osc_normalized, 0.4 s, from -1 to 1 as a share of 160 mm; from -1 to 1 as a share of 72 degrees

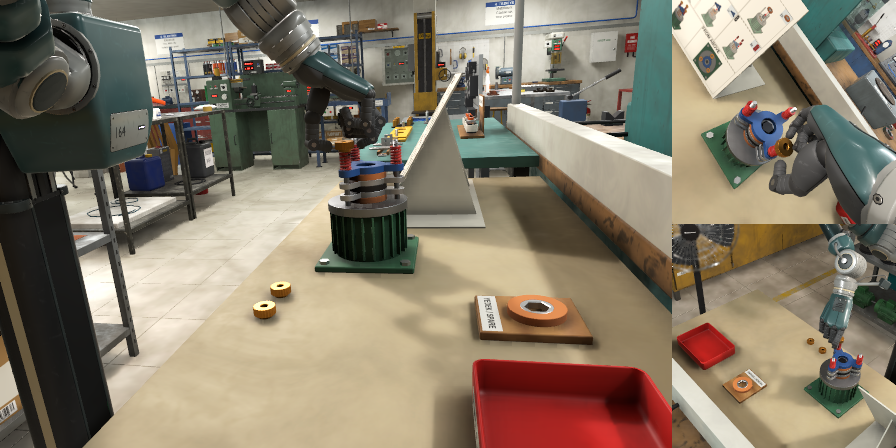R 459 -93 169, -1 0 -100, 95 31 -1, 21, tips 16 22 107, 17 72 108, 6 44 74, -10 40 66, -21 39 59. Base. Camera 484 -772 264, -6 96 -28, 100 5 -7

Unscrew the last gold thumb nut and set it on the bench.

[-0.009, 0.004, 0.003, -0.003, -0.003, -0.632, 0.57, 0.000, 0.000, 0.000, 0.000, 0.000, 0.000, 0.000, 0.000, 0.000, 0.000, 0.000, 0.000, 0.000, 0.000, 0.000, 0.000, 0.000, 0.000]
